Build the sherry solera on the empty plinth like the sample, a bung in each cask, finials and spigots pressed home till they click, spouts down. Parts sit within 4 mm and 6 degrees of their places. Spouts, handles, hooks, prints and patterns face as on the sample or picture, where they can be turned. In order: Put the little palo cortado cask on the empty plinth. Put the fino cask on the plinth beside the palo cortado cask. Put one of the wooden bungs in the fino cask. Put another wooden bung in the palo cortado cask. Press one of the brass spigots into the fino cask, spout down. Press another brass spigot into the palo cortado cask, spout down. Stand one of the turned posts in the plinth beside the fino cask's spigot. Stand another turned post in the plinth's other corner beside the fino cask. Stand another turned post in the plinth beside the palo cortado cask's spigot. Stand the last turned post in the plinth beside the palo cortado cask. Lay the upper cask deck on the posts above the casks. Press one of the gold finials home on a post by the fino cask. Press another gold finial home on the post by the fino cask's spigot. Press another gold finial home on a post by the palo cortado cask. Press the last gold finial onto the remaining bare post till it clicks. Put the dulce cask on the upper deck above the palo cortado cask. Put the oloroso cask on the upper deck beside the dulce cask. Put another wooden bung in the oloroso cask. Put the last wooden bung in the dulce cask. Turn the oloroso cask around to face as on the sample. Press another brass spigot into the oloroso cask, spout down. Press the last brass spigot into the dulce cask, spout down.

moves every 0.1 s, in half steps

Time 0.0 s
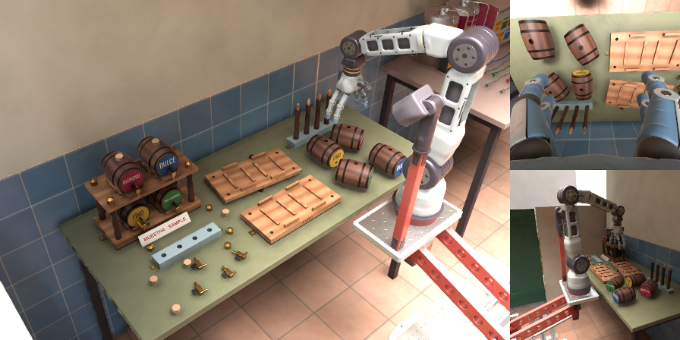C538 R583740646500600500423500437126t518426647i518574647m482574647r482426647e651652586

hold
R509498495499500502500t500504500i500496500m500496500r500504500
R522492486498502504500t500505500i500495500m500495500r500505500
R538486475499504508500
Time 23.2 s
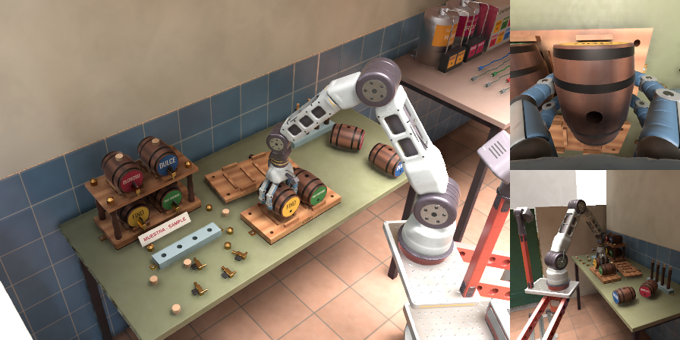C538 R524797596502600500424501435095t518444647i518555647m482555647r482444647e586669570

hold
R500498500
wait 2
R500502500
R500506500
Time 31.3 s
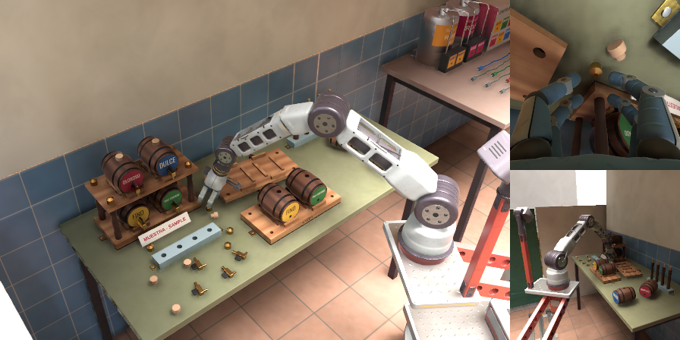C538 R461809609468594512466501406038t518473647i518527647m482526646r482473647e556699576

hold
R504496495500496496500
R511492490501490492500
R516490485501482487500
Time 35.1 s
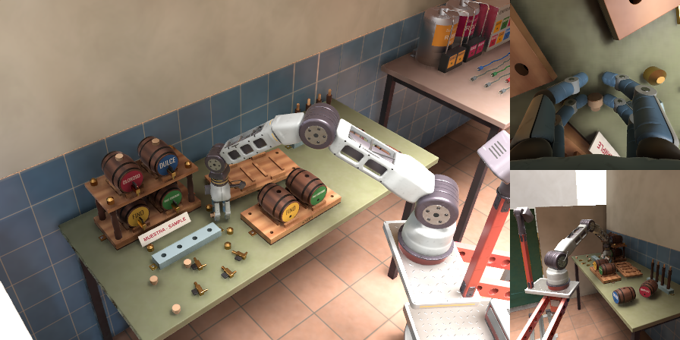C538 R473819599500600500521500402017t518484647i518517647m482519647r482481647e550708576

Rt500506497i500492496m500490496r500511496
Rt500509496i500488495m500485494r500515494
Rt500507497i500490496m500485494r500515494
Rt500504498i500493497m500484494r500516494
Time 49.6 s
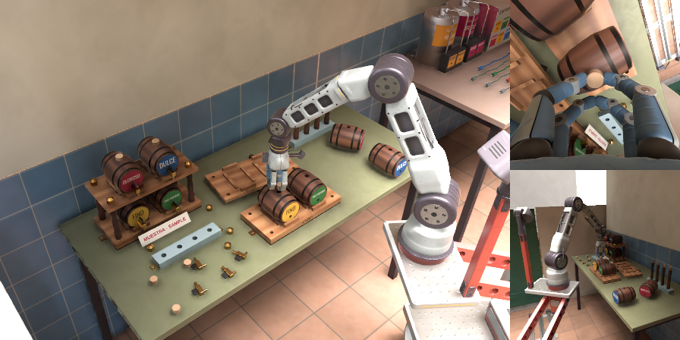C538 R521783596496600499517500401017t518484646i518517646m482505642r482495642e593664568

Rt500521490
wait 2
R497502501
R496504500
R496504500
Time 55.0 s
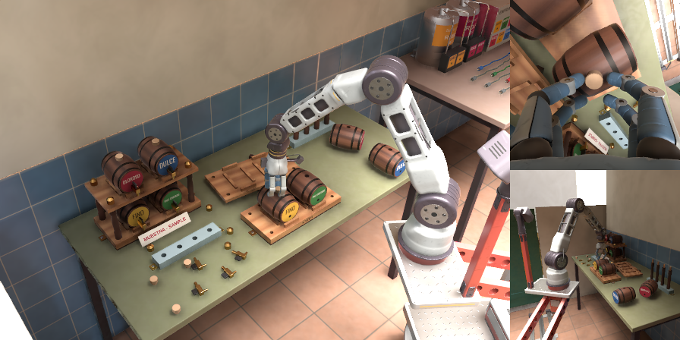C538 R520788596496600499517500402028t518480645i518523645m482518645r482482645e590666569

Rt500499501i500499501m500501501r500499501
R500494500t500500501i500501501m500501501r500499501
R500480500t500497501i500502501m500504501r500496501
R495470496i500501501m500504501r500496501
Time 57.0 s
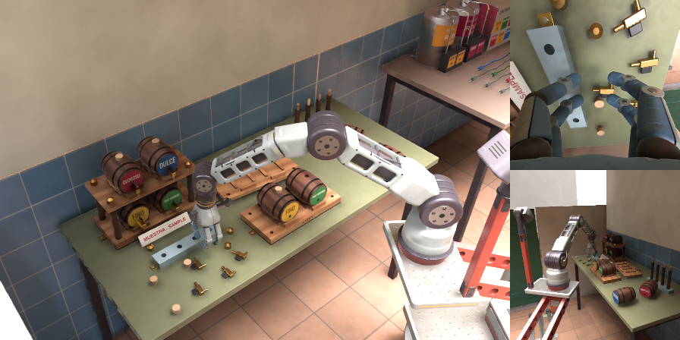C538 R462804550497600498556500417036t518474646i518526647m482526647r482474647e551700551

R425532437500484500500
R434528446500488500500
R444524455499490502500
R454520466499494502500
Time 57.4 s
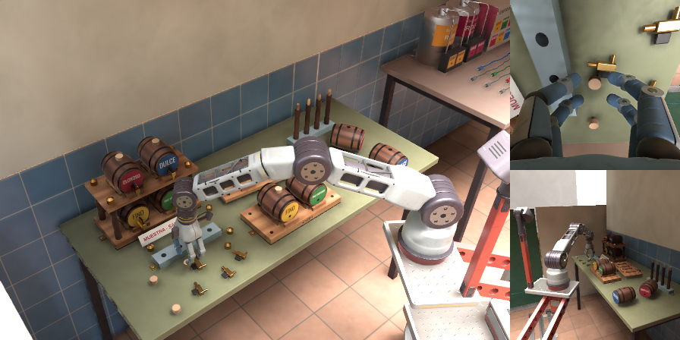C538 R449809540497600497563500422036t518474646i518526647m482526647r482474647e542717545

R465514475499496502500
R477510483
R488504492499498502500
hold
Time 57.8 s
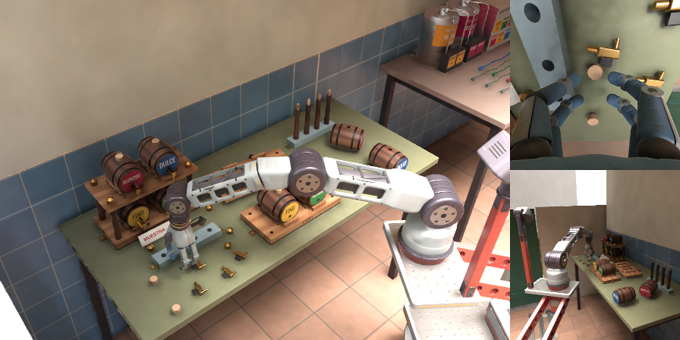C538 R445811537496600497564500423036t518474646i518526647m482526647r482474647e539726543

hold
hold
R502504501
R502510501
R502518501
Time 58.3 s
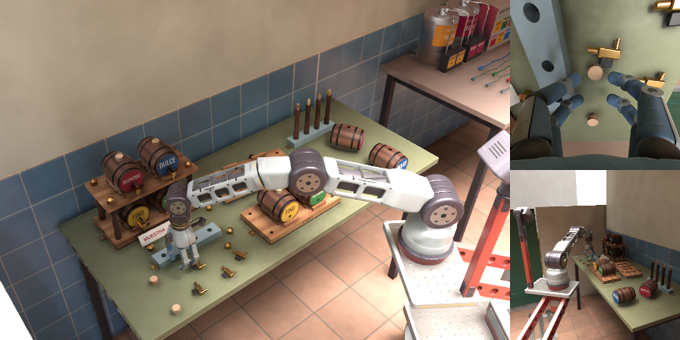C538 R445812537496600497564500423036t518474646i518526647m482526647r482474647e539726543

R500522500
R500522500501500498500
R500518500
R500514500
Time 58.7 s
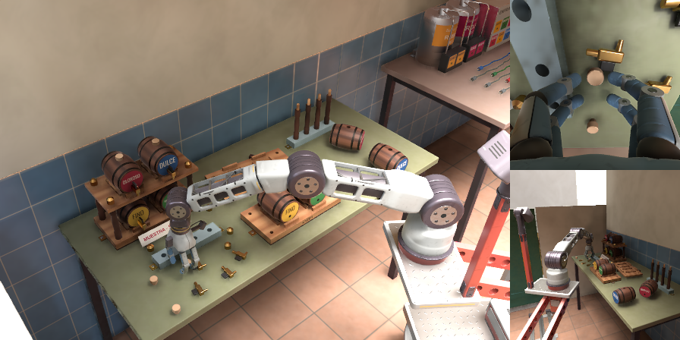C538 R445816537497600497564500423036t518474646i518526647m482526647r482474647e538729543

hold
hold
R500500500
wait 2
Rt500502500i500497500m500497500r500503500
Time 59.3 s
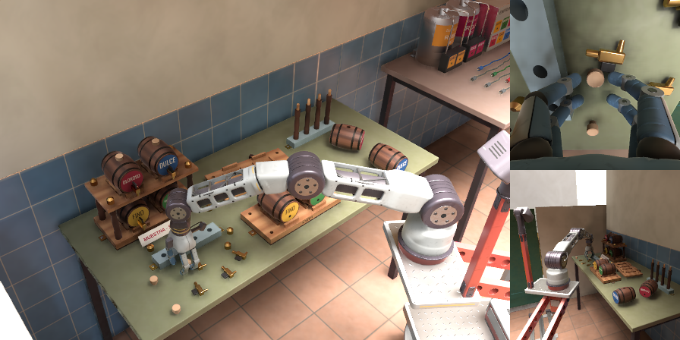C538 R445817537497600497564500423036t518474646i518526647m482525647r482474647e538729543

Rt500506500i500493500m500493500r500507500
Rt500509500i500490500m500490500r500510500
Rt500510500i500493500m500495500r500505500
Rt500504500i500495500m500495500r500505500
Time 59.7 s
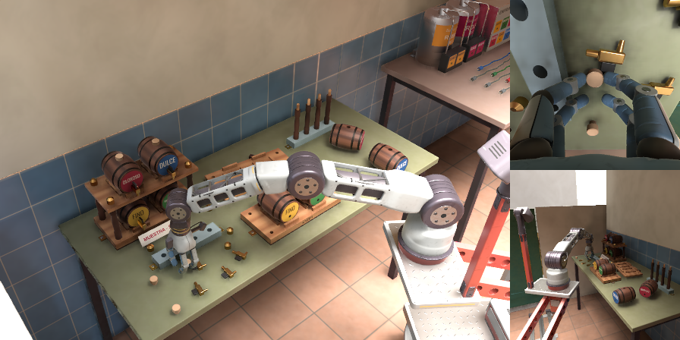C538 R445817537497600497564500423021t518482647i518519647m482517647r482482647e538729543

Rt500504499i500492498m500493498r500507498
Rt500514494i500475489m500478490r500522490
Rt500524488i500463479m500467481r500533481
Rt500526486i500463478m500472482r500528482
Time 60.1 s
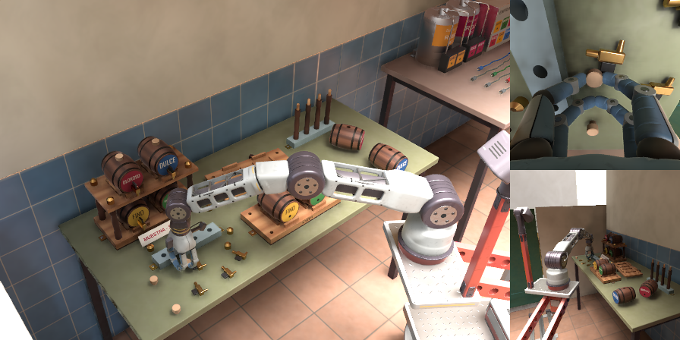C538 R445817537497600497564500423018t518483646i518516646m482505642r482495642e538729543

Rt500526487i500464480m500476486r500524486
Rt500525488i500465481m500478487r500522487
Rt500524488
Rt500524489m500478488r500522488
R502498501i500466482m500479488r500521488
R506488505500502500500
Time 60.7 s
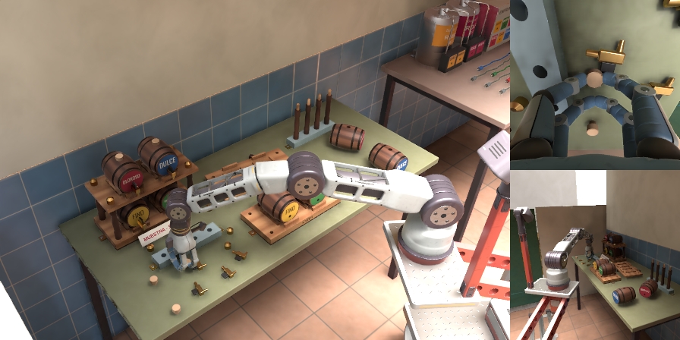C538 R445817537497600497564500423017t518483646i518517646m482505642r482495642e538729543

R516476514500504500500t501523489i500467483r500521488
R530464525500508500500t501522490m500480489r500520489
R545458536500514500500i500468484m500481489r500519489
R559446549500520500500t500522490
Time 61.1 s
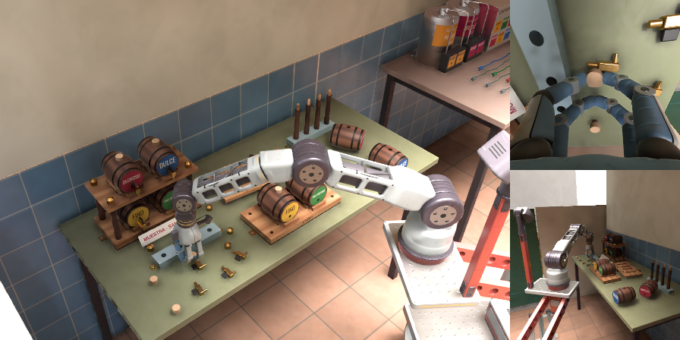C538 R451811542496600498560500420017t519483646i518517646m482505642r482495642e542717546

R568440557500524500500i500469484
R575434563501526498500
R576434561501528498500
R575434563501532498500t500521491i500469485m500482490r500518490
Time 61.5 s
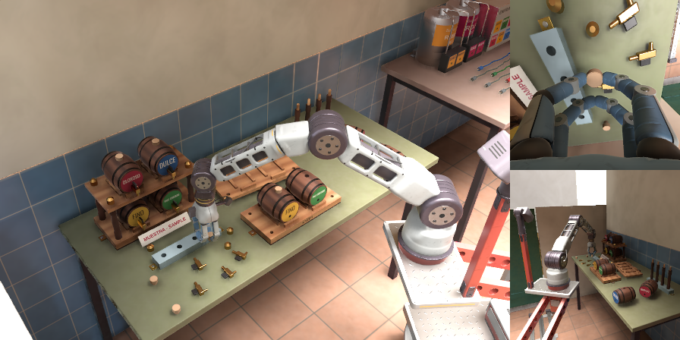C538 R465798554496600498545500410018t519483646i518517646m482505642r482495642e553696551

R577434563499534497500
R577436563499534497500
R577436563501536498500
R577440563501536498500
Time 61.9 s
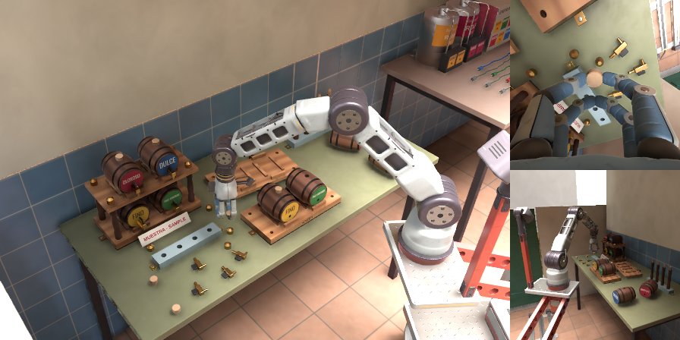C538 R481785566496600499522500402018t519483646i518517646m482505642r482495642e567681557

R579444567501536498500i500470486m500483491r500517491
R583456569501536498500t500520491
R586466572501538498500
R589480575500538500500i501471486
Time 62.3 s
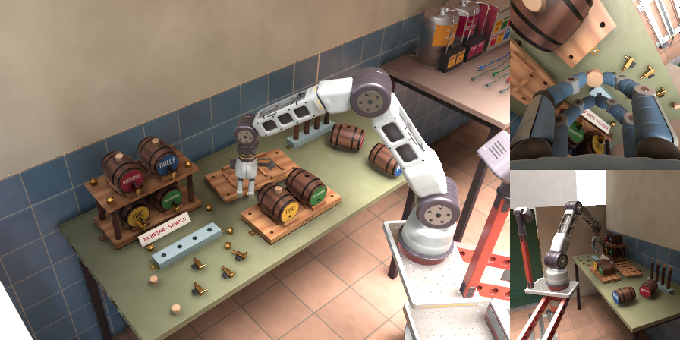C538 R498776580496600500496500400018t519483646i518517647m482505643r482495643e581670562

R591490576500536500500
R591500574501534498500
R589508575501534498500
R591514576502534501500
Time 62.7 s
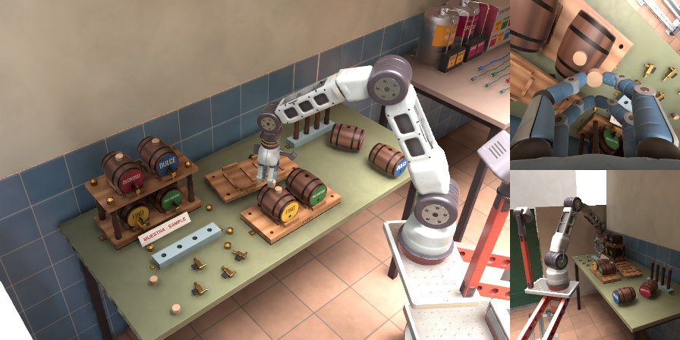C538 R516775595496600501472500404018t519483646i518517647m482505643r482495643e593664566

R591516576502532501500
R590514574500528500500i501472486m500484491r500516491
R586514572500526500500
R578512564501522498500
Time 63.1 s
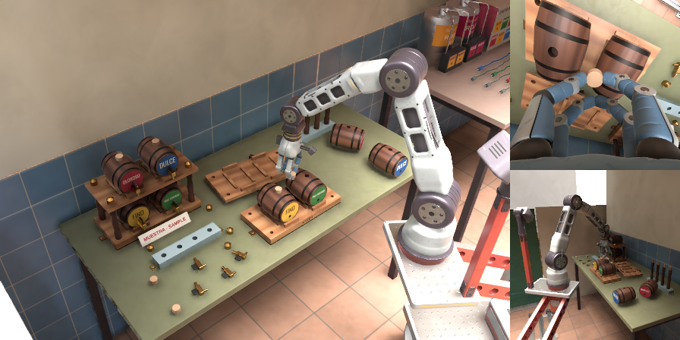C538 R534778610496600502452500412018t519483646i518517647m482505643r482495643e603661570

R567512555503518499500
R553510544503514499500i501471486
R542508534500510500500
R526516521
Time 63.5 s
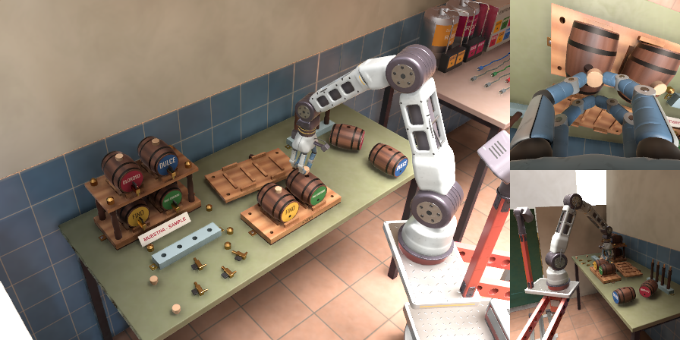C538 R545780619496600503443500418018t519483646i518517647m482505643r482495643e607660573

R512520508500502500500i501471486
R502516501i501471486
Ri501471486
R500500500i501471486
Ri501471486
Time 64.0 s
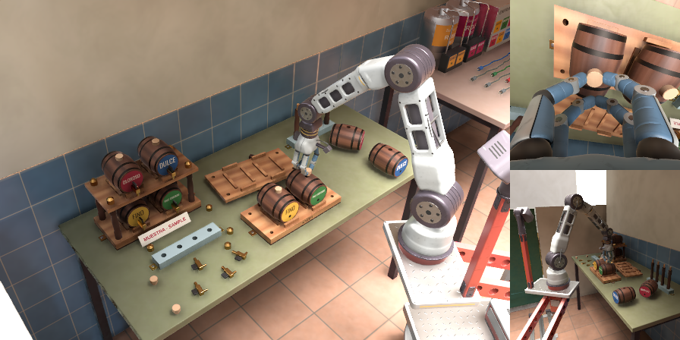C538 R547783620496600503443500418018t519483646i518517647m482505643r482495643e607660574

Ri502471486
R497502501i502471486
R497504503i502471486
R497504503i502471486
Ri502471486
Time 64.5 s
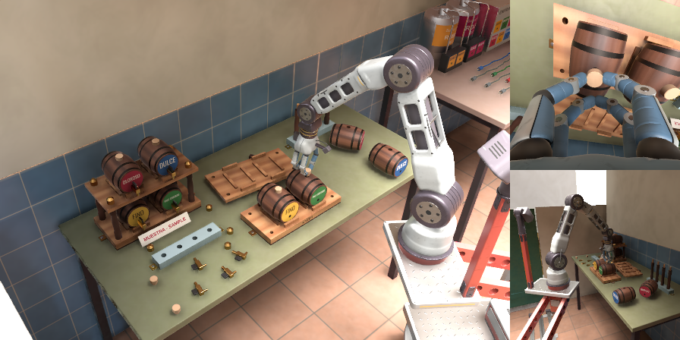C538 R547784621496600503443500418018t519483646i518517647m482505643r482495643e606661575

Ri502471486
Ri502471486
Ri502471486
Ri502472486
Ri502472486
Ri502471486
R498502499i502471486
Rt499520491i502471486
R498504499i502471486
R501504498i502471486
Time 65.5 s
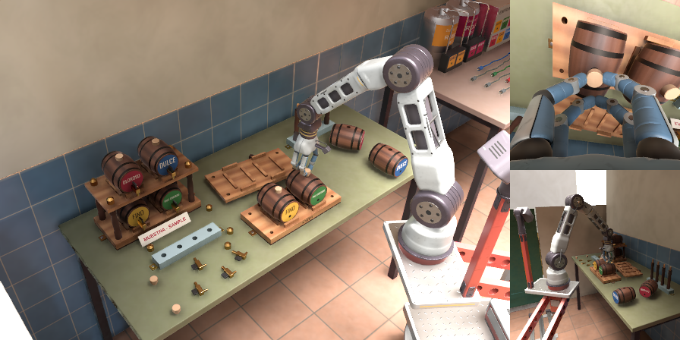C538 R546784620496600503443500418018t518483646i518517647m482505643r482495643e606661575

R501506498i502471486
R500506500i502471486
R499506502i502472486
Ri502472486
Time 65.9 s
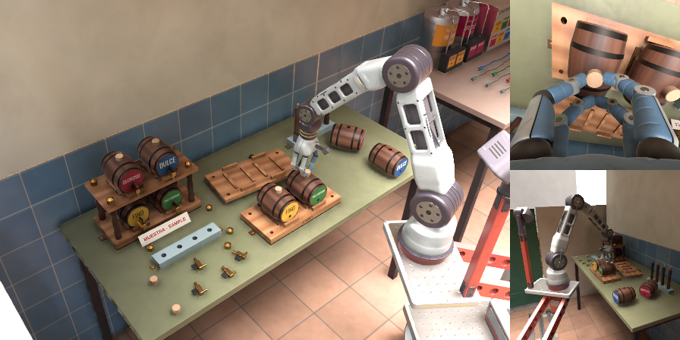C538 R546785620496600503443500418018t518483646i518517646m482505643r482495643e605661575

Ri502472486
Ri502471486
Ri502471486
R500504500i502471486
R500512500i502471486
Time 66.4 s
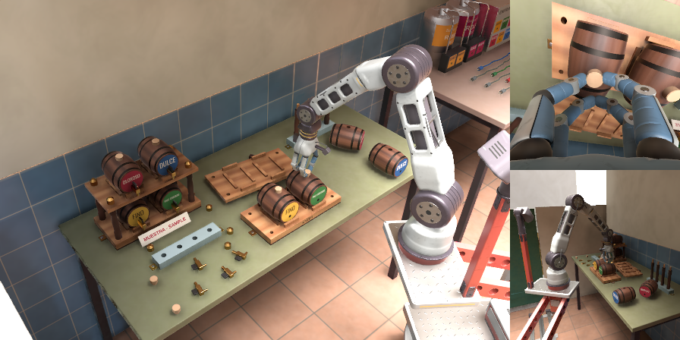C538 R546786620496600503443500418018t518483646i518517646m482505643r482495643e605661575

R502516501t501520491i502471486
R500518500i502471486
R500516500i502471486
R500516500i502471486
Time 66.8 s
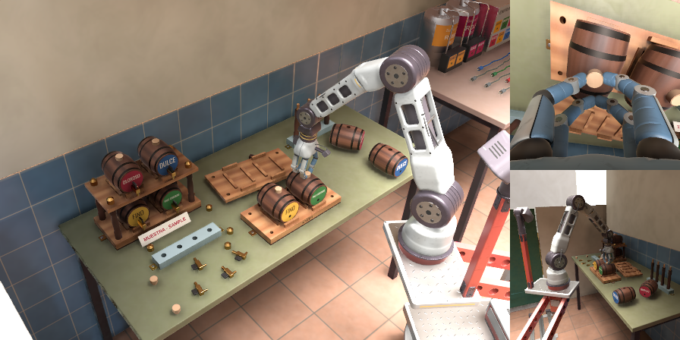C538 R547788620496600503443500418017t518483646i518517646m482505643r482495643e604662576

R500518500i502471486m500483491r500517491
R500524500t500520491i502470486
R501524498t500520491i500468485m500481490r500519490
Rt500522490i500467484m500480488r500520488
R503520499t500523489i500465482m500478486r500522486
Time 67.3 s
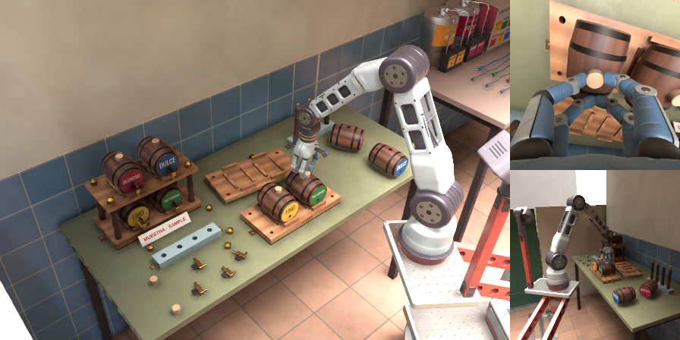C538 R546788621497600502443500418017t518484645i518517645m482505642r482495642e603662577

R503514499r500523486
R503508499t500524489i500464482m500477486
R501504498i500464481
R501502498i500463481
Ri500464481
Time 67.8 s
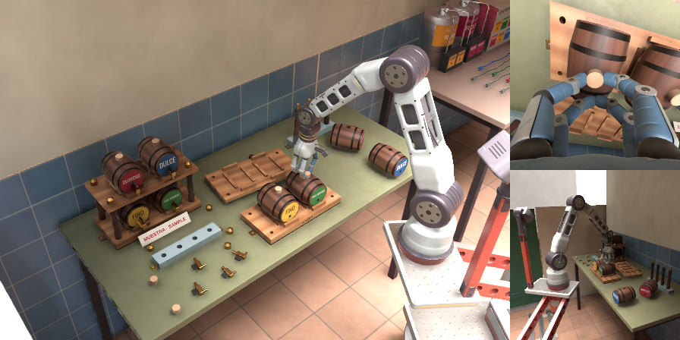C538 R546788620496600503443500418017t518484646i518517646m482505642r482495642e604662576

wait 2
R502502501t500512495i500481493m500488494r500512494
R502500501t500500499i500499500m500499500r500501500
Rt500499500i500501500m500501500r500499500
hold
